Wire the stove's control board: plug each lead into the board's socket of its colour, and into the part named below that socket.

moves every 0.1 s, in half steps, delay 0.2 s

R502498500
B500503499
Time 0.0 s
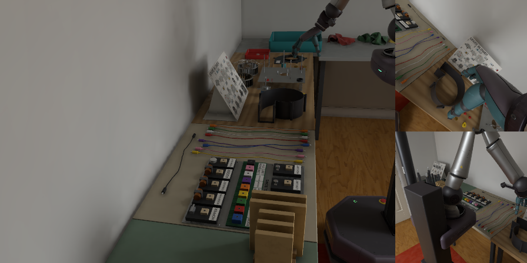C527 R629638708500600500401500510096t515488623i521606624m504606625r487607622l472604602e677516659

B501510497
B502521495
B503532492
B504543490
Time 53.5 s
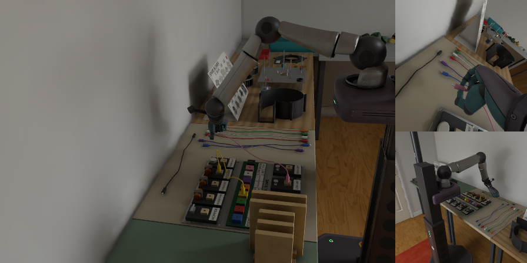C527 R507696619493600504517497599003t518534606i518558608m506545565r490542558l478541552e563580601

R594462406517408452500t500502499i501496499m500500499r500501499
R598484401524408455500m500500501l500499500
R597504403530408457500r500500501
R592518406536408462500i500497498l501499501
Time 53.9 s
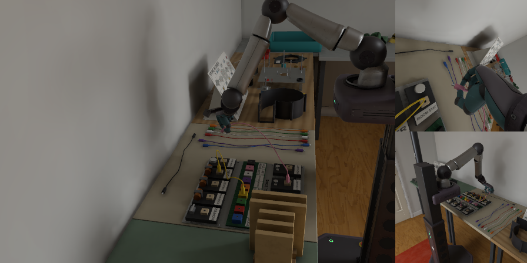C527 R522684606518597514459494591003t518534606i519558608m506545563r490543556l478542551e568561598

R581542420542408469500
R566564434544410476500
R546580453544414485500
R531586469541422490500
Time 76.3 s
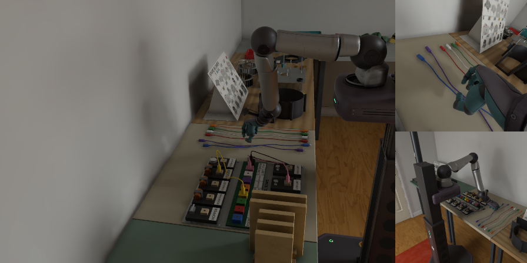C527 R545712634469595493474499596013t518527607i517567608m506543575r490540566l478539559e555583577

hold
hold
hold
R509494477500518500500
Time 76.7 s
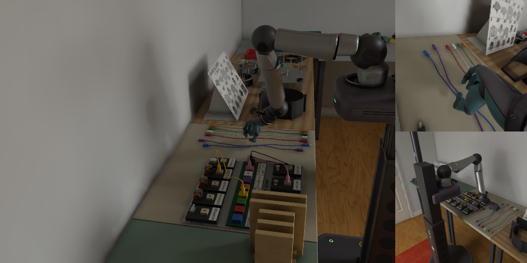C527 R547712635468594487463500593013t518527607i517567608m506543575r490540566l478539559e557585588

R514490451500538500500
R520486418500558500500
R523486405500566500500
R527492402500568500500
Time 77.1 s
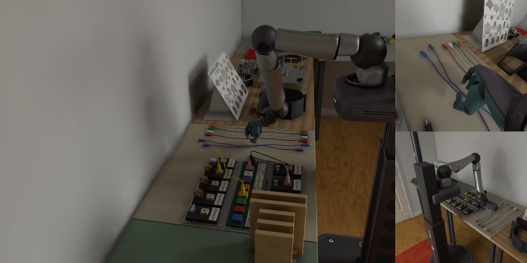C527 R548711630467594492476500597013t518527607i517567608m506543575r490540566l478539559e556584584

R526496407500566500500
R524502417500560500500e523520306
R517502430500550500500e533526329
R512504441500542500500e528516385
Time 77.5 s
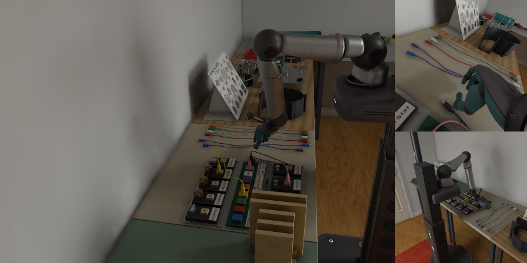C527 R552710615466594506516500599013t518527607i517567608m506543575r490540566l478539559e554581558

R509504461500528500500e516500448
R505504480498516500500e505496486
hold
hold
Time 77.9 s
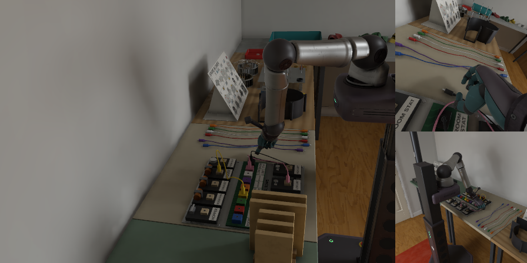C527 R554711605468594513538500593013t518527607i517567608m506543575r490540566l478539559e559584535

hold
R489518507500502500500
R479536514
R471546518500504500500
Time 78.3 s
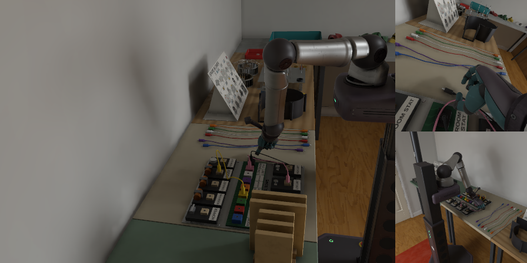C527 R554711605468594513539500592013t518527607i517567608m506543575r490540566l478539559e559584535

R475540515
R484530508500502500500
R495524505
R503520505
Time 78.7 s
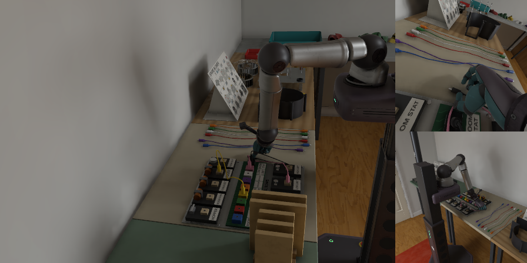C527 R550718607469594514541500591013t518527607i517567608m506543575r490540566l478539559e556588542

R508518506
R508514506t499501500
Rt498501499
R502508501
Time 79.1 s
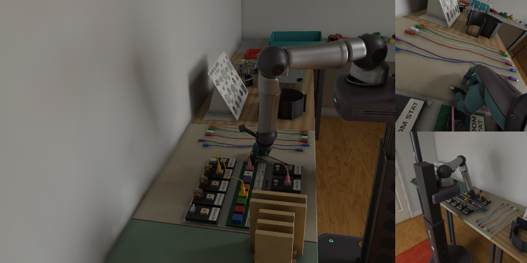C527 R550721608469594514541500591013t519527607i517567608m506543575r490540566l478539559e556591543

Rt497500500
Rt497499500
Rt498504501i501495500
Rt499504501
Ri500495500
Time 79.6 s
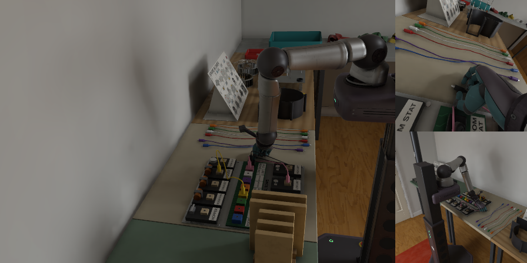C527 R550722609469594514541500591011t518529606i517566608m506543575r490540566l478539559e556593544

Ri500495500
Rt499502500i500495500
Rt499503499i501495500
Rt499504499
